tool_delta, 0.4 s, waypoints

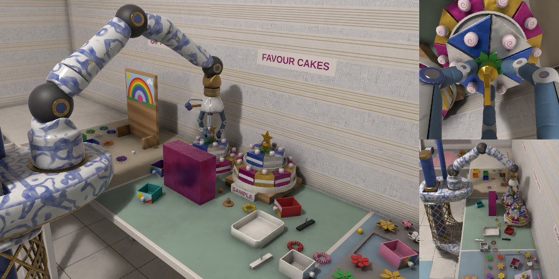R 15 476 1292, 0 100 0, 14 0 99, 37, tips 0 -26 146, 23 13 146, -23 14 147. Base. Camera 1391, 1 36 93, 100 -2 0

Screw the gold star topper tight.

R500501504500500390485t500504499i494497498m507495497 B500500500
